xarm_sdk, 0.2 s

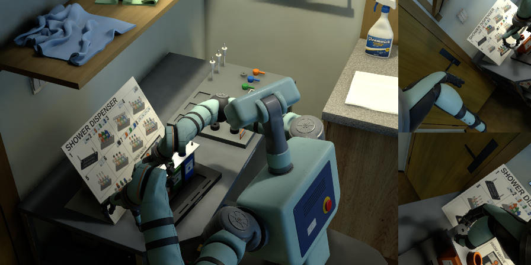R 472 101 124, -1 0 -100, 92 39 -1, 18, tips 12 24 104, 20 55 105, 5 56 104. L 302 384 315, 0 0 -100, -100 0 0, 81, tips 13 10 103, 18 -89 104, 3 -90 105. Base. Camera -395 1083 1329, 44 -65 -61, -84 -55 -2
right.set_servo_cartesian([472.0, 101.4, 123.8, -179.3, -0.2, 112.9])
right.set_gripper_position(195)
right.move_thumb(12.1, 24.5, 103.8)
right.move_index(19.8, 54.9, 104.6)
right.move_middle(5.1, 56.2, 104.4)
left.set_servo_cartesian([301.6, 383.7, 315.1, 179.8, 0.0, -89.9])
left.set_gripper_position(850)
left.move_thumb(12.7, 10.3, 103.3)
left.move_index(17.8, -89.0, 104.3)
left.move_middle(3.4, -89.5, 105.2)
base.move(0.0, 0.0, 0.0)

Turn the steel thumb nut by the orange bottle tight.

right.set_servo_cartesian([473.0, 101.6, 124.2, -179.6, 0.2, 86.4])
right.set_gripper_position(50)
right.move_thumb(12.6, 25.5, 103.8)
right.move_index(19.9, 54.8, 104.6)
left.set_servo_cartesian([301.8, 383.8, 315.0, 179.9, 0.0, -89.9])
